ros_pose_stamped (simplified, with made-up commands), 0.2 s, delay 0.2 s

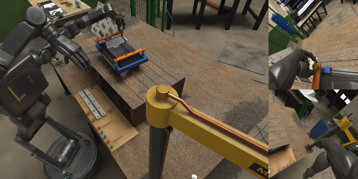R 431 71 639, 0 0 -100, 100 0 0, 96, tips 15 -12 123, 21 106 124, 4 106 125, -13 107 122, -28 104 102. L 290 834 398, 0 0 -100, -13 -99 0, 4, tips 4 -34 125, 28 -62 125, 7 -45 74, -10 -41 66, -21 -40 60. Base. Camera 885 -399 1090, -27 63 -73, 94 33 -5
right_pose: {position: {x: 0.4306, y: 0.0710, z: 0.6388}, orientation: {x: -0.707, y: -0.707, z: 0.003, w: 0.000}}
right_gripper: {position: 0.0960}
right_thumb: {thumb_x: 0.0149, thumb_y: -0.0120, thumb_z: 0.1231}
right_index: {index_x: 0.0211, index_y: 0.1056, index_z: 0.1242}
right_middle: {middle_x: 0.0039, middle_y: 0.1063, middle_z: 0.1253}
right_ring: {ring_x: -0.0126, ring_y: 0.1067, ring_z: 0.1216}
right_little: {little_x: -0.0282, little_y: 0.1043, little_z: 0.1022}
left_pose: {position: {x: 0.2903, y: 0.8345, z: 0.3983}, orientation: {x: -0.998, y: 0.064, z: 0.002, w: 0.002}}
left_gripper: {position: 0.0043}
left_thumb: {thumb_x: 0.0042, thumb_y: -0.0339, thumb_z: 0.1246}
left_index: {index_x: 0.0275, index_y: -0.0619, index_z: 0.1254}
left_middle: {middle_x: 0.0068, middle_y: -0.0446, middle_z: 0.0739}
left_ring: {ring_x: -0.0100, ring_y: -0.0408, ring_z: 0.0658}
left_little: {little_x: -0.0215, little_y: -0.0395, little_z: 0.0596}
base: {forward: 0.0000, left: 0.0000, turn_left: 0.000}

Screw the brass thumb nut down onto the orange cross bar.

right_pose: {position: {x: 0.4306, y: 0.0709, z: 0.6387}, orientation: {x: -0.707, y: -0.707, z: 0.003, w: 0.000}}
left_pose: {position: {x: 0.2903, y: 0.8343, z: 0.3982}, orientation: {x: -0.998, y: 0.065, z: 0.002, w: 0.001}}
left_gripper: {position: 0.0084}
left_thumb: {thumb_x: -0.0010, thumb_y: -0.0302, thumb_z: 0.1247}
left_index: {index_x: 0.0308, index_y: -0.0640, index_z: 0.1256}
left_middle: {middle_x: 0.0067, middle_y: -0.0446, middle_z: 0.0740}
left_little: {little_x: -0.0212, little_y: -0.0395, little_z: 0.0597}
base: {forward: 0.0000, left: -0.0002, turn_left: 0.000}
